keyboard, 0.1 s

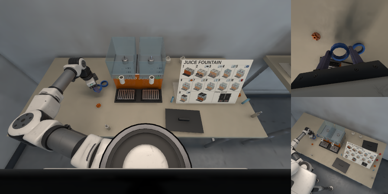R -334 642 476, 9 99 5, -49 0 87, 57. Base. Head 0 58. Camera 726, 0 85 53, 100 0 0

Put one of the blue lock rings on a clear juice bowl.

> r11 x10
